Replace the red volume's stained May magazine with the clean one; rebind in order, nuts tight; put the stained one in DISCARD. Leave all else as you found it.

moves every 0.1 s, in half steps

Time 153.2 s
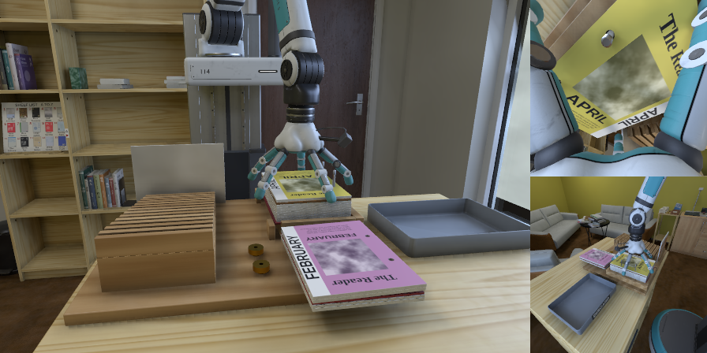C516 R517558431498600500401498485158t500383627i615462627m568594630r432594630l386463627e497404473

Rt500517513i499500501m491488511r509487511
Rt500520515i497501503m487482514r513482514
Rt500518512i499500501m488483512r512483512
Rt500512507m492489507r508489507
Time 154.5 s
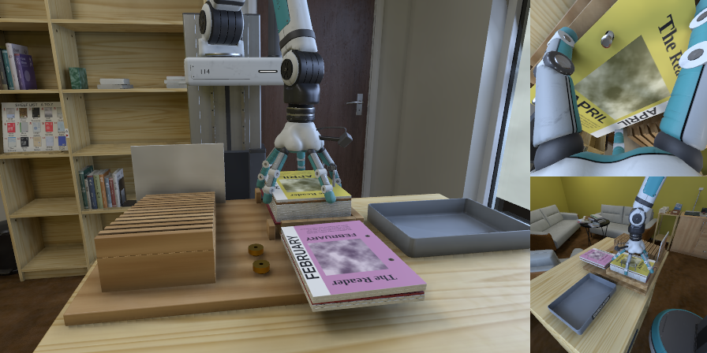C516 R517558431498600500401498485158t500409646i613464628m553574646r447574646l386463628e497404473

R496492502m496490504r505489504l506501505
R496488502t500512504i495501504m495489504l505501504
R499484503t500513504i494502505r505488504l505501504
R498482501t500515505i494502505m494489504r505489504
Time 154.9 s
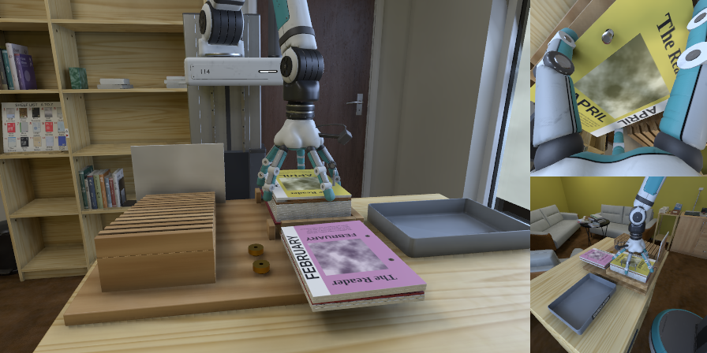C516 R516556431498600500401498485158t500410646i612464629m552573646r448572647l387464629e497403474

R498484501
Rt500517505m494488504r506488504
R497496503t500518505m494487504r507486504
Rt500519505i494501505m494486505
Rt500520505m494485505r507485505l505501504
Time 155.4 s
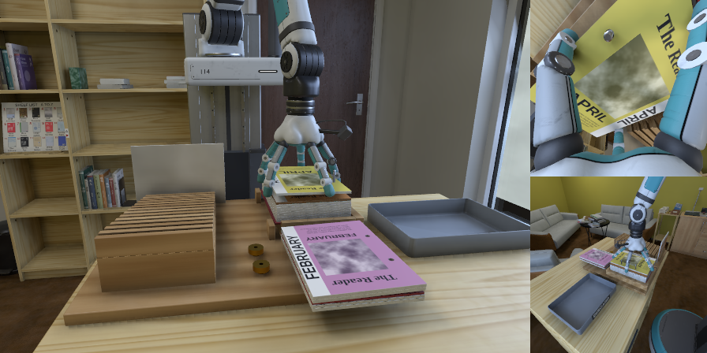C516 R516554431498600500401498485158t500411647i612464630m552573647r449572646l387464629e496401475

R498496501t500521505m493484505r507484505
R498488501t500521505m493482505r507483505
R498476501t500522505m492481505r508482505
R497470503t500523505r508481505
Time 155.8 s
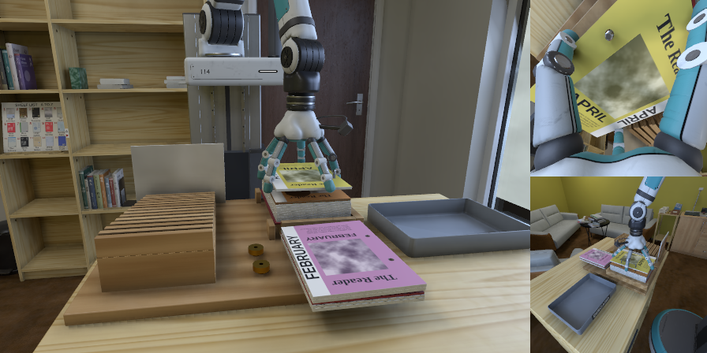C516 R516551431498600500401498485158t500411647i612464630m551572647r449572647l387464629e496400476

R497470503t500524505m492481505r508481505
R498472501t500526506m492480506r508480506
R498472501
R499472503t500528506m491478506r509478506
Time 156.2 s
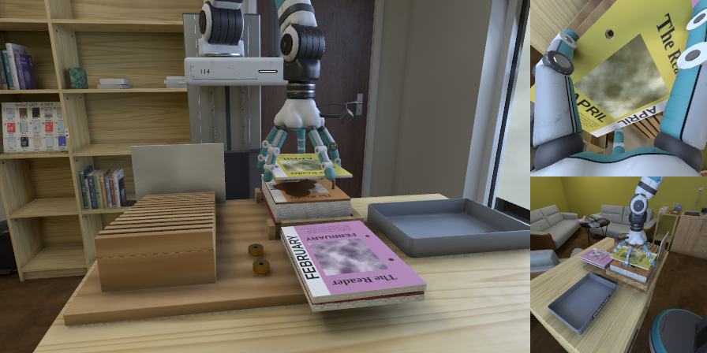C516 R516546431498600499401498486158t500411646i612464630m551572647r449572647l387464629e494396479

R498470501
R504464500t500530506m490476506r510476506l505502505
R514458498t500531506m490475506r511475506l506502505
R542468492t500533506m490474506r511474506
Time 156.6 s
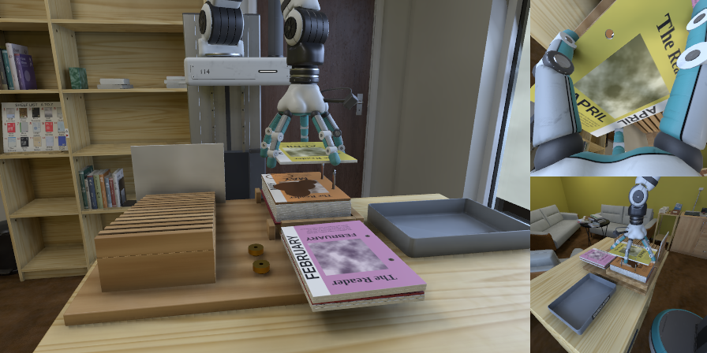C516 R519538430498600499401498485158t500411646i612464630m551572647r449571647l388464629e493392483

R574486484
R593498477t500535506m489473506r511473506
R601498476501500497500t500536506m489472506r512472506
R601496476t500537506m488471506r512471506
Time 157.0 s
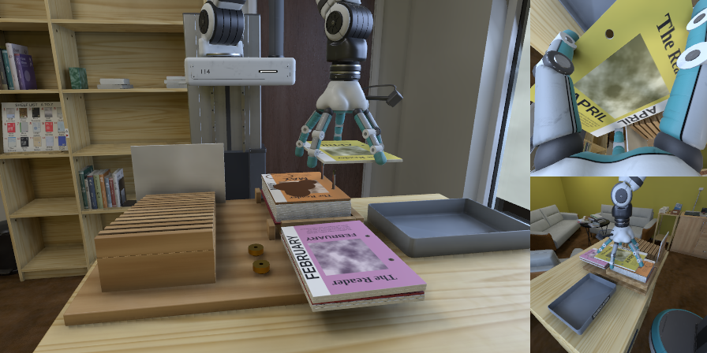C516 R540538425498600500401498485158t500412647i612464630m551571647r449571647l388464629e502397482

R599496477t500538505m488470505r512470505
R599498477t500539505m488469505r512469505l507502505
R600498479t500541505m488469505r513469505
R599498477m488468505r512468505l507502506
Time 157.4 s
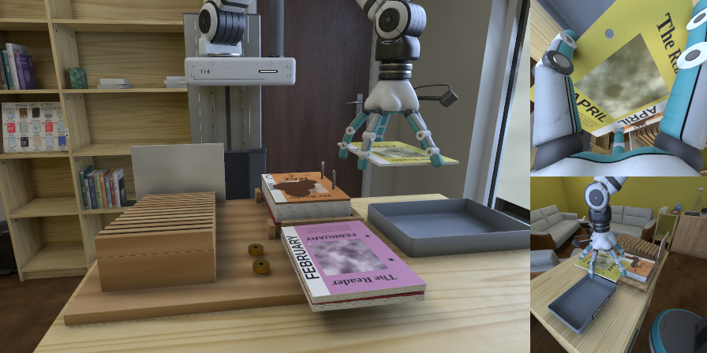C516 R560538421498600500401498486158t500412646i612464630m550570647r450570647l388464629e512407480

R597498478498500496500t500542505r512467505
R586512481t500543505m488467505r512466505
R570532484t500545505m487466505r512465505
R548550489
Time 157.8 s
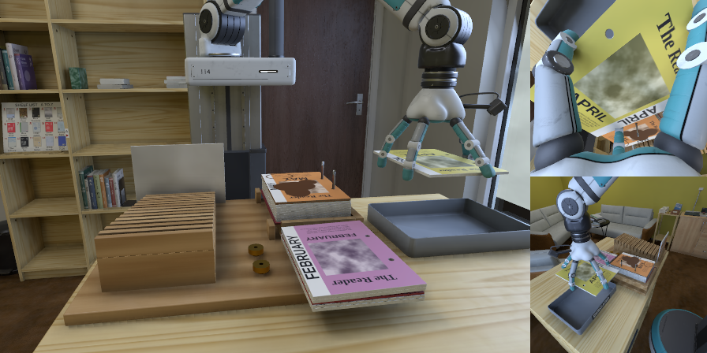C516 R581543416499600500401499486158t500412647i612464630m550570647r451570647l388464629e521422478

R530560493t500547504m487464505r513464505
R521566497t500548504m487463505r513463505
R519566498
R516560497t500550504m486462505r513461505
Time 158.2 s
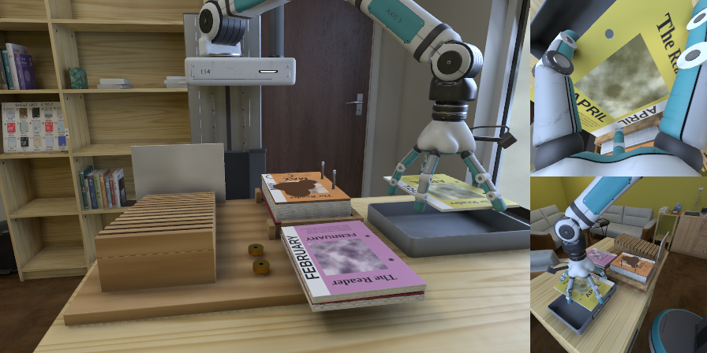C516 R586556415499600500401499486158t500412647i612464630m550570647r451570647l388464629e526437475

R512550497t500551503m486461504r513460504
R506530499
Rt500553502m486459504r514459504
Rt500554502m486459504r514458504
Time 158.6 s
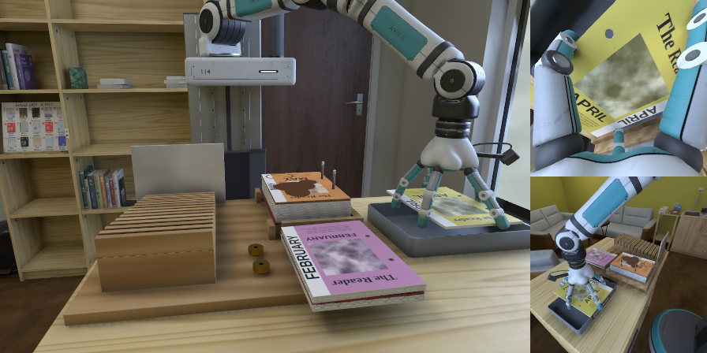C516 R588564414499600500401499486157t500412646i612464630m550570647r451570647l388464629e527445475

hold
hold
R496472502
R496446502t500555502m487459504r512458504
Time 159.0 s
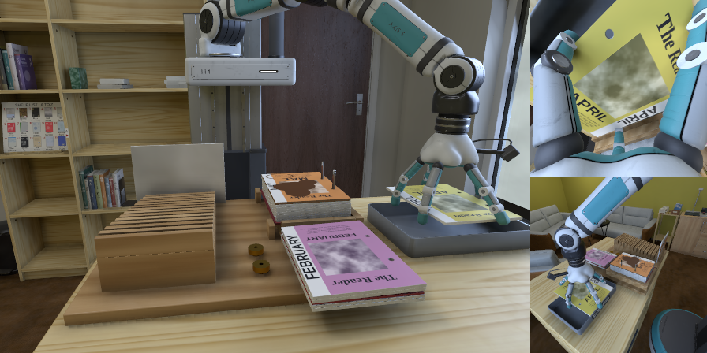C516 R588560414500600500401500486157t500412646i612464630m550570647r451570647l388464629e527443475

R498426501
R495420504
R481420506
R463430510m488459504r511458504
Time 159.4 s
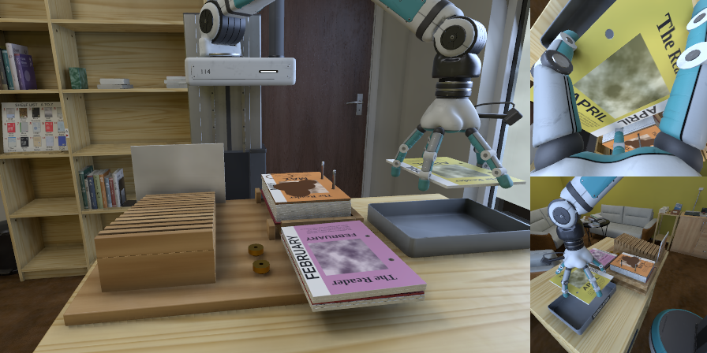C516 R585544415500600499401500486157t500412646i612464630m550570647r451570647l388464629e525429477

R433454517502500499500
R410478524
R400492526m489459504r510458504
R399496524
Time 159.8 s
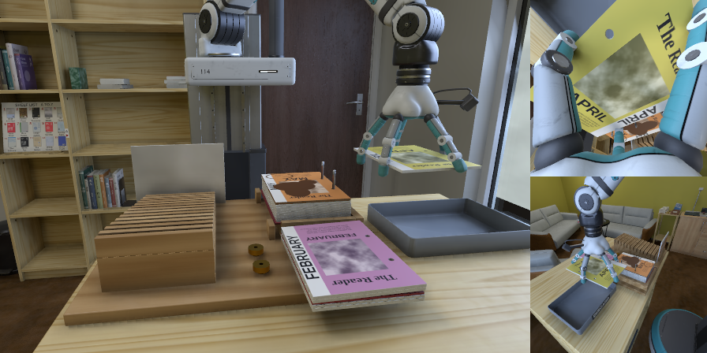C516 R566540419500600500401500485157t500412646i612464630m550570647r451570647l388464629e516413479

R400498526
R398498527m490459504r509458503
R398496527
R398496527
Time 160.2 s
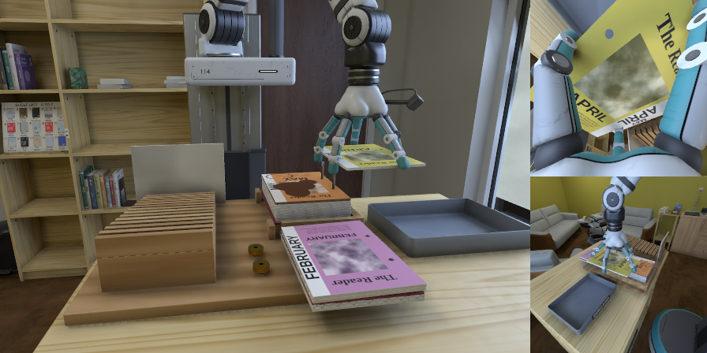C516 R547540424501600500401501485157t500412646i612464630m550570647r450570647l388464629e506402480

R400496526m491459504r508458504
R400498526
R402500525
R409506522t500556502m492459504r507458504
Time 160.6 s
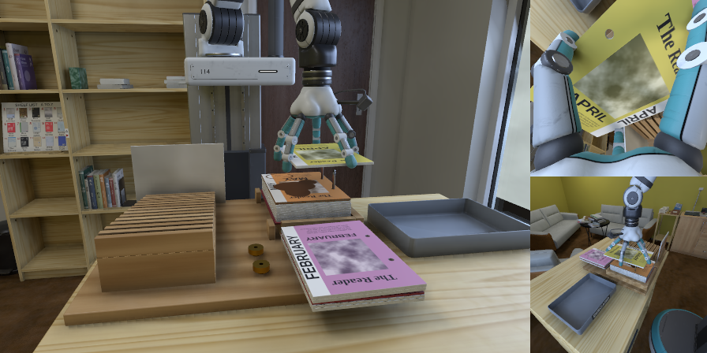C516 R523540429501600500401501485157t500412646i612464630m550570647r450570647l388464629e496394481

R437522516
R467534510
R487524506
Rm493459504
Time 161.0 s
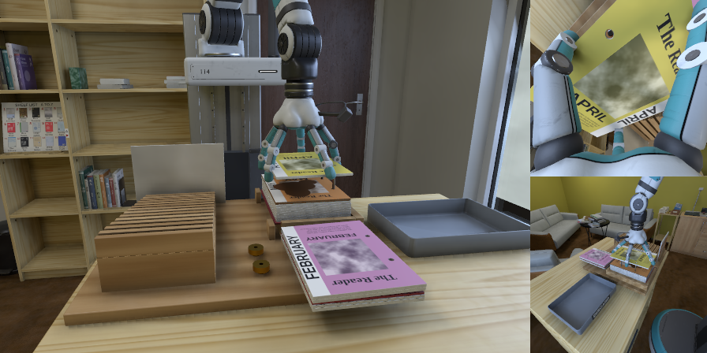C516 R517546431500600500401500485157t500412646i612464630m550570647r450570647l388464629e493396479

hold
hold
Rm494459504r506458504
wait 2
R498500501
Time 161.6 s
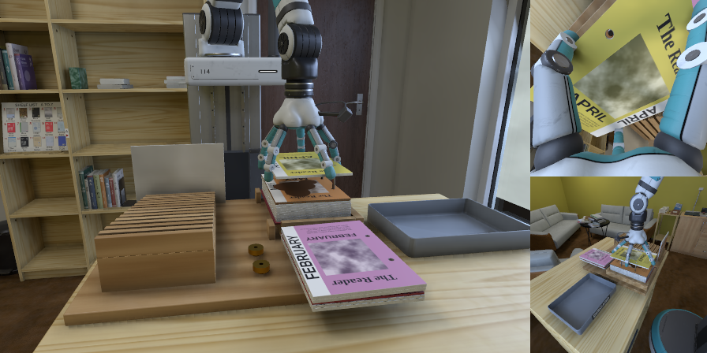C516 R516546431500600500401500485158t500412646i612464630m550570647r449570647l388464629e493396479

R498504501
R498506501m495459504r505457504
R499504503
R499504503
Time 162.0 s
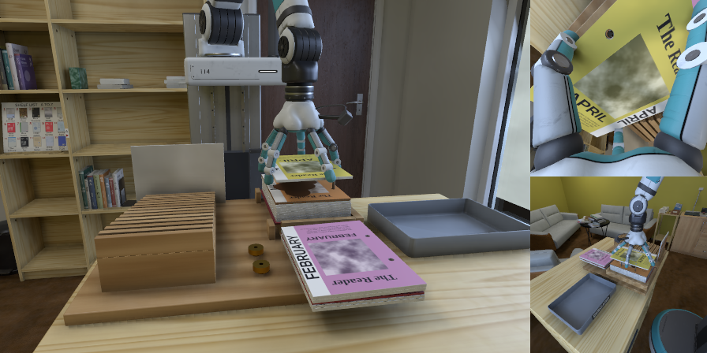C516 R517547431500600500401500485158t500412646i612464630m550570647r449570647l388464629e494397478

R498504501
R498506501
R498508501t500557502m496459504l506501505
R499508503
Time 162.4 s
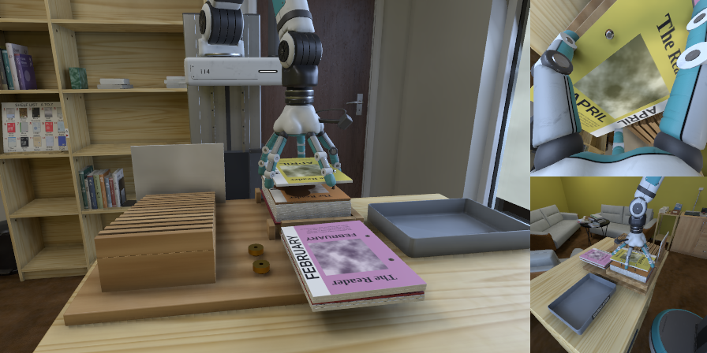C516 R517549431500600500401500485158t500412646i612464630m550570647r449570647l388464629e494398477

R497508503
R496506502m497459504
R498506501r505458504
R498508501
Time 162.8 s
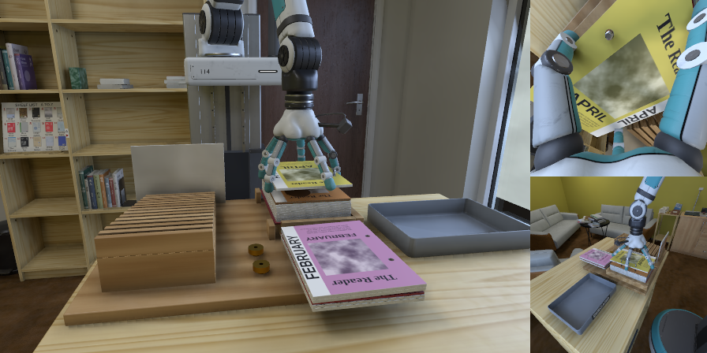C516 R517552431500600500401500485158t500412646i612464630m551571647r449570647l388464629e495399476

R498508501
R496508502
R497508503r504458503
R499510503
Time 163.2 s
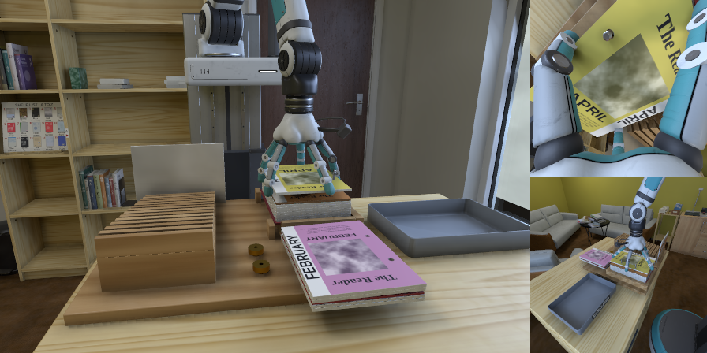C516 R516554431500600500401500486158t500412646i612464630m551571647r449570647l388464629e495401475

R499510503
R499512503
R499512503499500498500
R499510503
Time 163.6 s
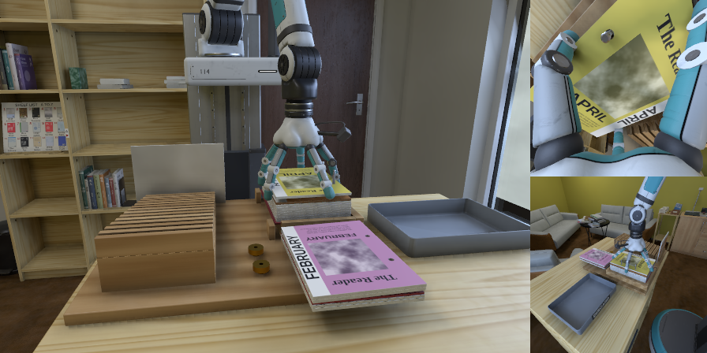C516 R516556431500600500401500485158t500412646i612464630m551571647r449571647l388464629e496402473

Rm498459503r504458503
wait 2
R499504503t500548505m497468505r504466505
Rt500528505i496501503m499480504r502479504l504501503
Rt500500499i498500501m509504496r491504496l502500501
Rt500481489i500500499m515517488r483520486l500499500
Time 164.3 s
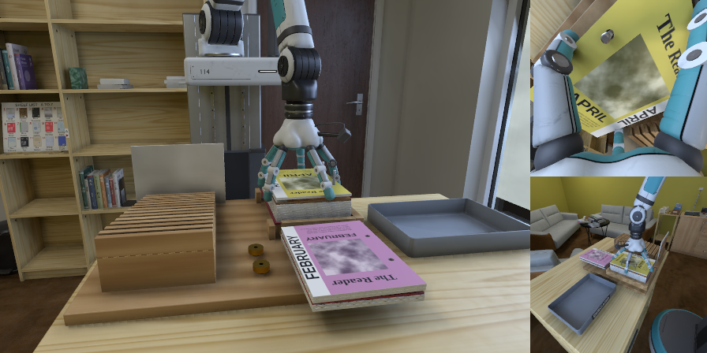C516 R517556431500600500401500485158t500411646i612464629m552573646r448572646l387464629e496403473

Rt500473483i500499499m514519487r484522484
Rt500476484m512520485r489519485
Rt500487490
Rt500496495i501499499
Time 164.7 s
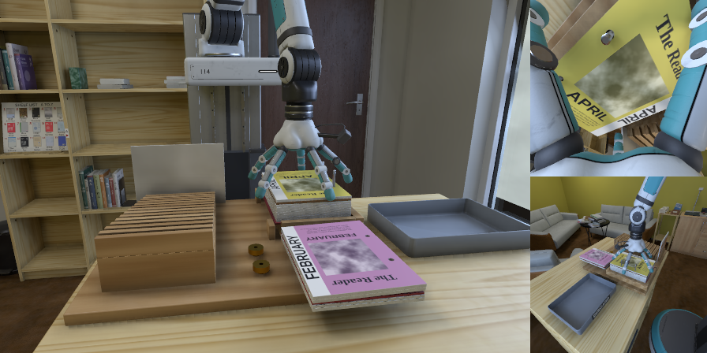C516 R517557431500600500401500486158t500386630i611464629m567592632r432593631l387463629e496403473

Ri502500499
R499500503
R497506503499498503500
R496506502500498504500
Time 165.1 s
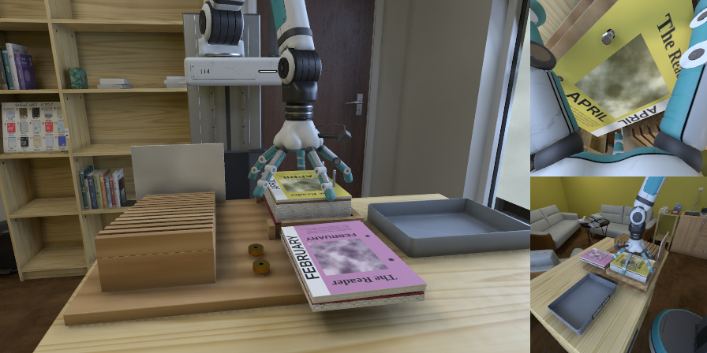C516 R517557431499600500401499485158t500384628i614463628m570596629r432593631l387463629e496403473

R498502501i499500501
Ri498500501l501501500
hold
Ri497500502
hold
Ri499500501r498503498
Rt500502503m498497503r500500501
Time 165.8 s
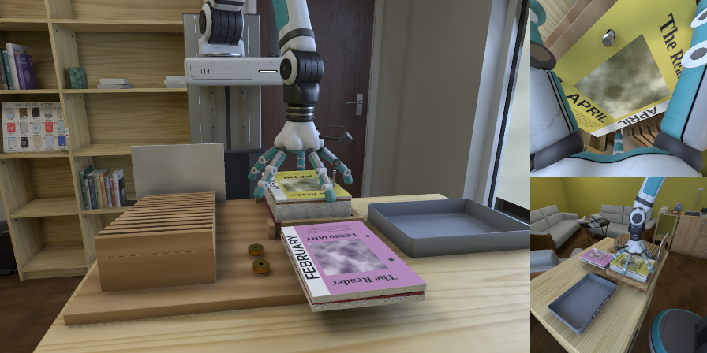C516 R517558431498600500401498485158t500384628i613464628m570596629r432593631l388464629e497404473

Rt500510510m492490510r506492508l501500501
Rt500519515i499500501m488484513r512484513
Rt500517513i496501504m488483513r512483513l498499498
Rt500515509m489485510r511485510l499499499
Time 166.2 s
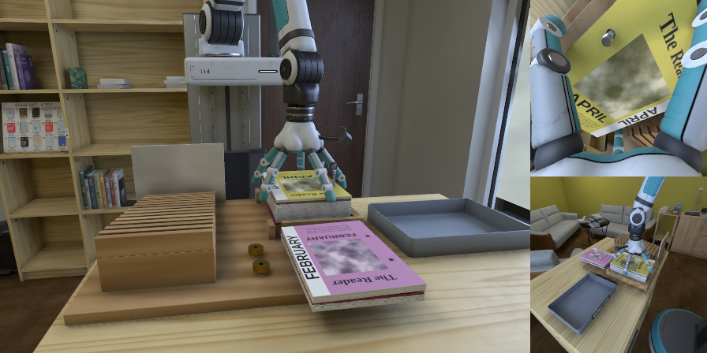C516 R517558431498600500401498485158t500397639i614463627m561585639r439585639l387464628e497404473

Rt500510505i499500501l500500501
Rt500507503i499500502
Rt500503502i498500502l500500501
Ri498500502l502500502
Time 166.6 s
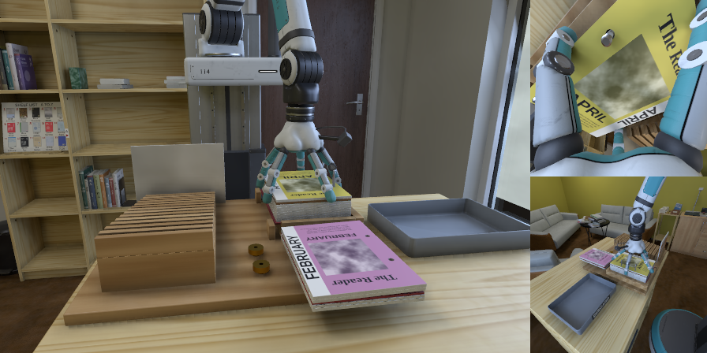C516 R517558431498600500401498485158t500407645i614463628m554575645r446575646l385463628e497404473

R497502503t500503502m498496502l500499500
Rt500505502r501497502
Rt500506502i497500503r502497502
Rt500509503m496494503r504494503l503501502
Rt500516505i495501505m491487505r509487505l504501504
Rt500524506i493502506m486481507r513480506l507502506
Rt500527506i492502507m485478507r514479506l509503508
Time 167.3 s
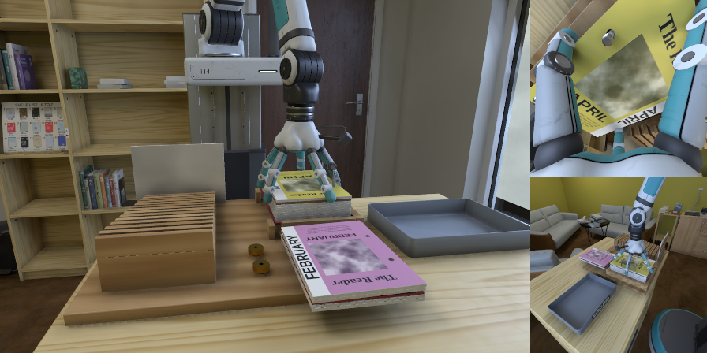C516 R517557431498600500401498485158t500410646i614463628m553574646r448573647l386463629e497404473

Ri493502506l507502506
Ri494502505m488479506l506502505
Rr510480506
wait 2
R497502503
R495498504t500525506m490478506r509480505
R495492504
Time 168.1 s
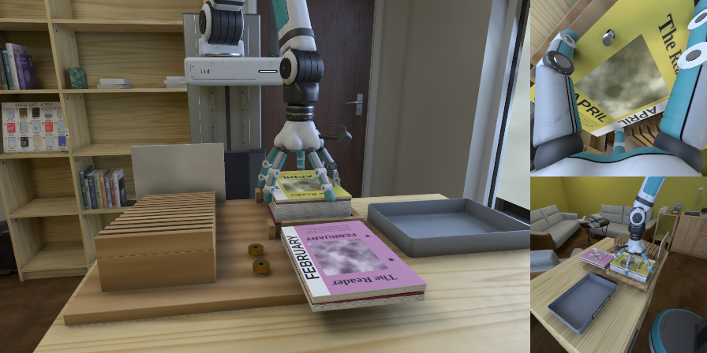C516 R517557431499600500401498485158t500411647i613464629m550573647r451572647l387464629e497404473

R497486503
R496482502t500526506r507480505l506501505
R498480501
hold
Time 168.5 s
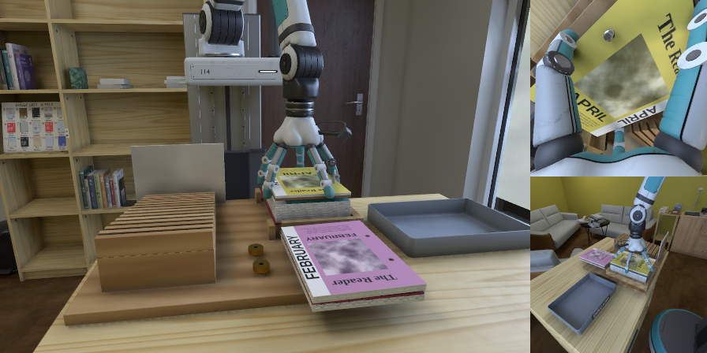C516 R516555431498600500401498485158t500411647i613464629m550572647r451571647l388464629e496402474

R499494503i494501505m492478506r506480505
hold
hold
R496486502t500540505m485467506r514469505
R496474502t500552503m478458504r520459504
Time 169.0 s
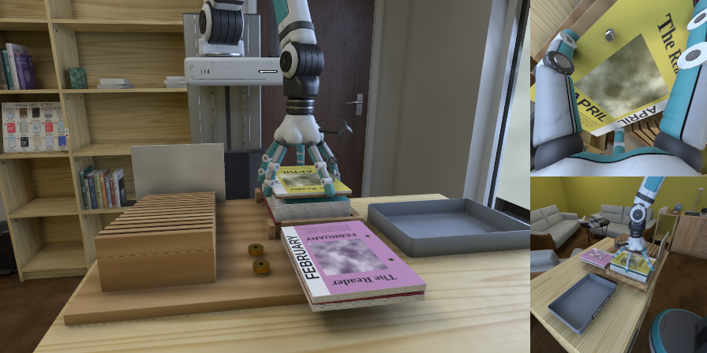C516 R516554431498600500401498485158t500411647i612464629m550572647r451571647l388464629e496401475

R497468503t500553503m478457504r520459504
R499470503m480457504r519459504
R499470503500500500500m483457504r518459504
R499470503
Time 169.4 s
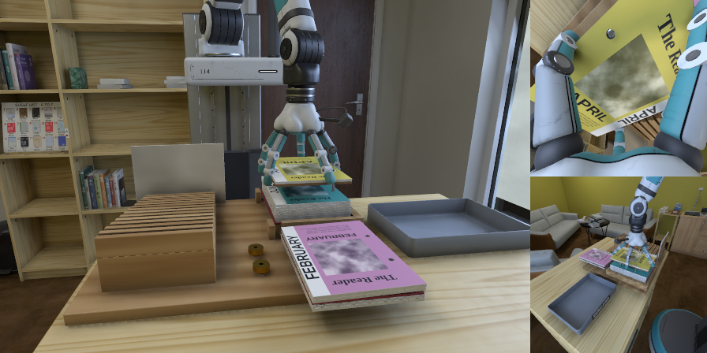C516 R516548431498600500401498485156t500412647i612464629m547571648r453570648l388464629e494397478

R496468502t500553503m484457504r516458504
R498468501
R506462499t500553502m485457504r515458504
R518458496
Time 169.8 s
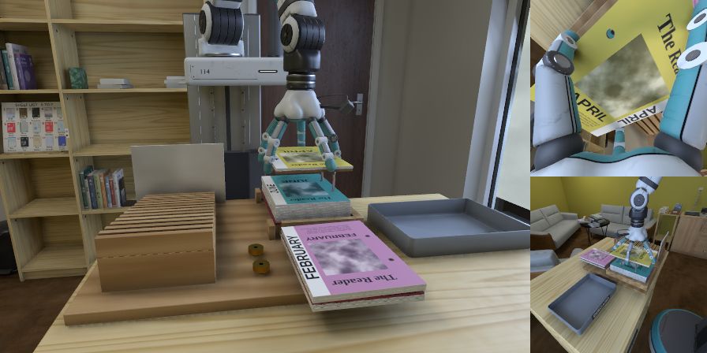C516 R517541431498600500401498485156t500412647i612464629m547571648r453570648l388464630e493393482

R550470488m486456504r514458504
R579488481
R597498478m487456504r513458504
R599498477499500498500
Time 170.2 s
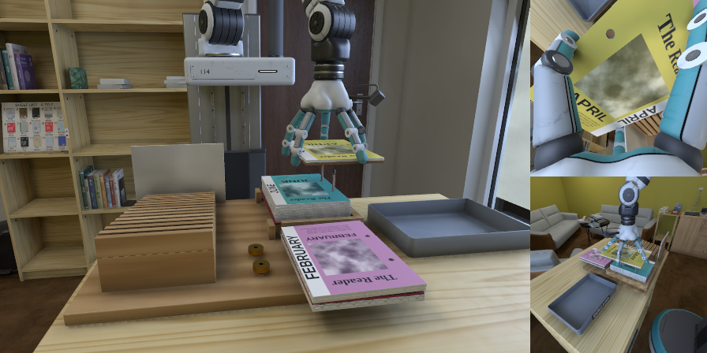C516 R533537427498600500401498485156t500412646i612464629m547571648r453570648l388464630e500396482

R599496477t500554503m488456504r512458504
R599496477500502496500
R600496479m489456504r511458504
R599496477
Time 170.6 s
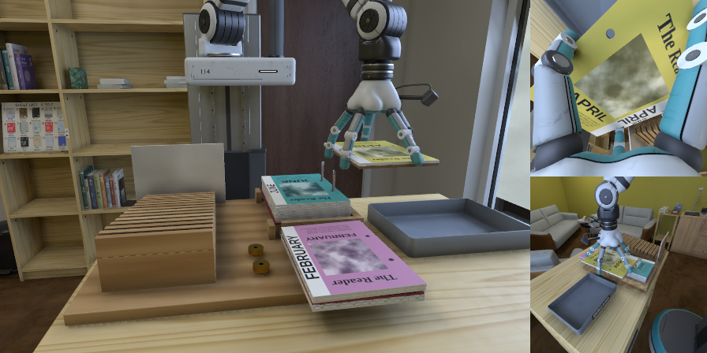C516 R555538422499600500401499486156t500412646i612464629m548571648r453570648l388464630e510405480

R599496477t500554502m490456503r509458503
R597500478
R584516482m491457503
R566534485
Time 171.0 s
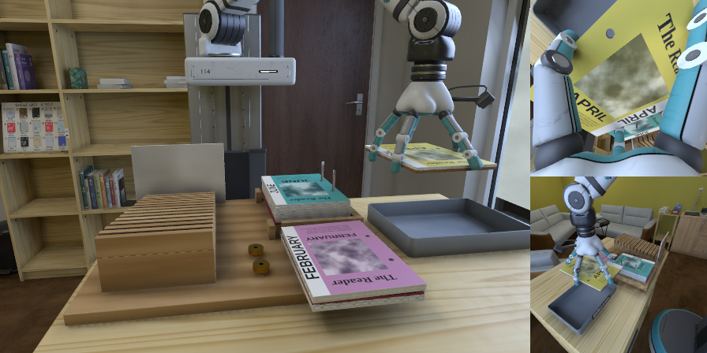C516 R577539417499600500401499486156t500412646i612464629m548570648r452570648l388464629e520418478

R543552489m492457503r508459503
R528562494
R519566498
R516564497t500555502m493457503r507459503
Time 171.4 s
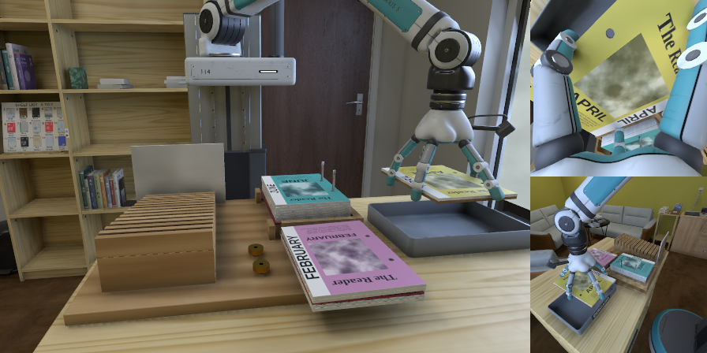C516 R584551415499600500401499486156t500412646i612464629m548570648r452570648l388464629e525434476

R514556498
R513546499m494457503r506459503
R506524499
R498504501499500498500m494457503r505459503
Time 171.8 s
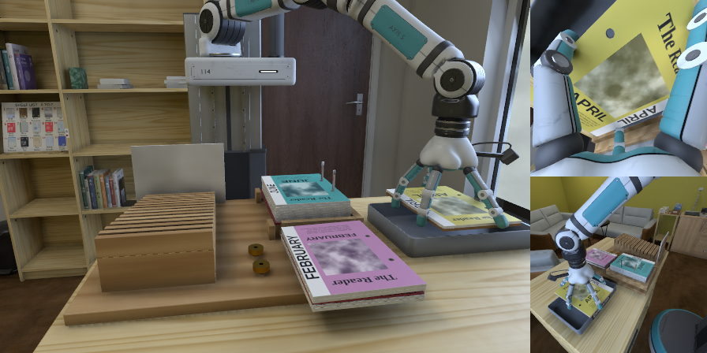C516 R588564414499600500401499486156t500412646i612464629m549570647r452570648l388464629e527445475

R496494502
hold
Rm495457503r504459503
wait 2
R499498503t500556502m497457503r503459503
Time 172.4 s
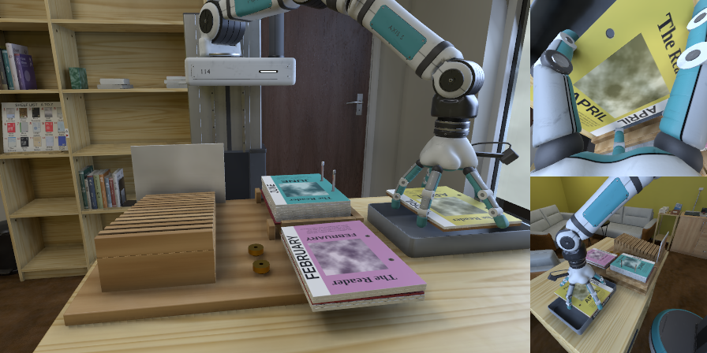C516 R588564414500600500401500486156t500411646i612464629m549570647r452569648l388464629e527444475

R499500503500500500500
R497504503501500502500
R496506502m497457503r502459503
R496506502
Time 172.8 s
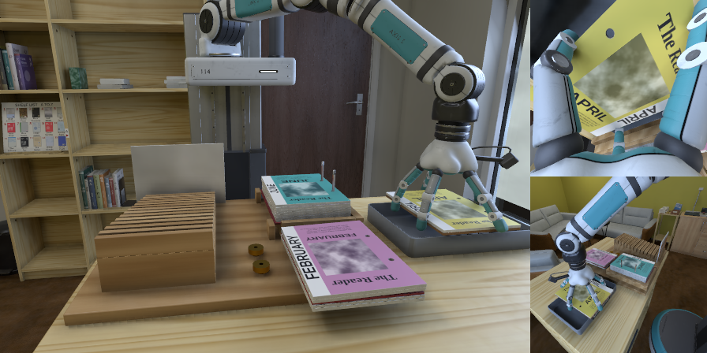C516 R588566414499600500401499486156t500411646i612464629m549570647r452570648l388464629e527446475

R498502501
R499504503m498457503r501459503
R497504503
R496504502
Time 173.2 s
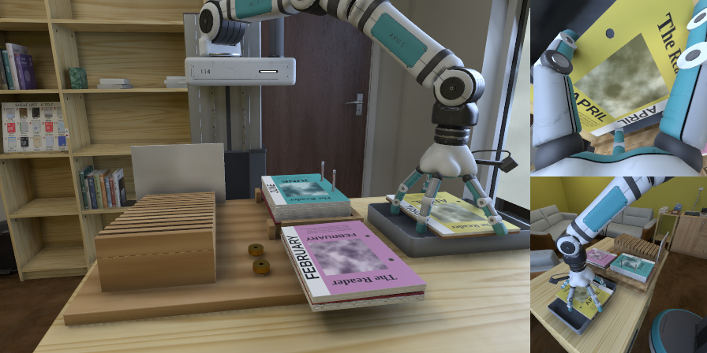C516 R588567414499600500401499486157t500411646i612464629m549570647r451570648l388464629e528448475

hold
Rm499457502r500459502
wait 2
Rt500548505m499466504r500467504
Rt500528505i496501503m501478504r498480503l504501503
Rt500500499i498501501m512503496r488504496l502500501
Rt500481488i500500499m516517488r482520485l500500499
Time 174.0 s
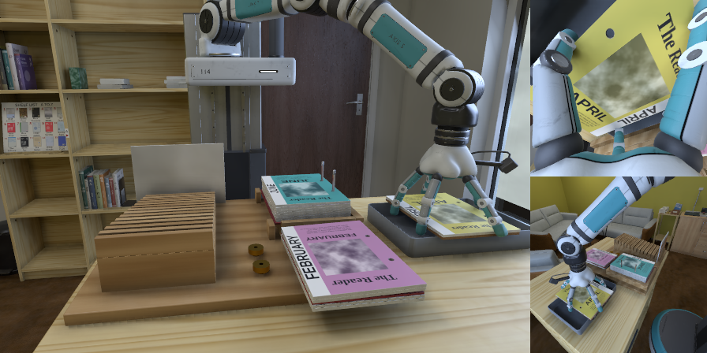C516 R588567414499600500401499486158t500410646i613464629m551572647r450571647l388464629e528448474

Rt500474483m518523483r484520487
R497498503m512521485r488520485
Rt500488490m506512490
Ri501499499l499499499
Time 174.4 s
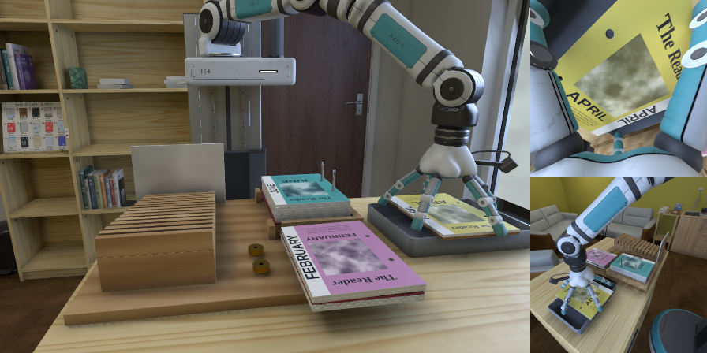C516 R588567414499600500401499486158t500386630i612464629m568593631r433592633l388464629e528448474

Rt500498498
R496486502i501499499
R495464502r500501499
R487440506
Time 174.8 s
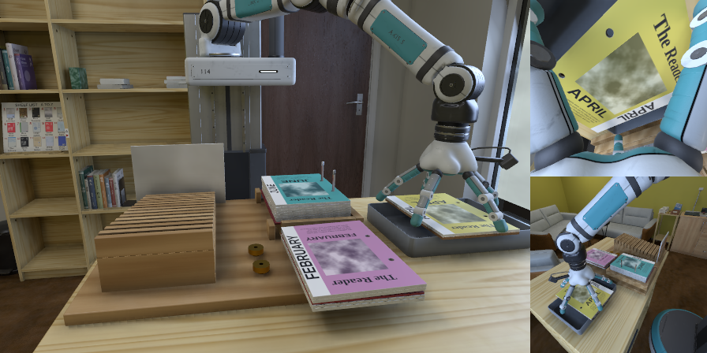C516 R588564414499600500401499486158t500383627i612463628m569596629r430595629l388463629e527445475

R476424509
R464416512
R457416513
R446430516
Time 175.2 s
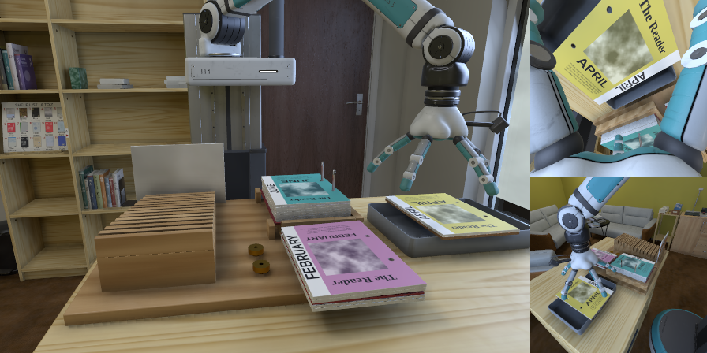C516 R582550416499600500401499486158t500383627i613463628m569596629r431595629l388463629e523426477

R425450523
R406470530
R394486533
R390496535
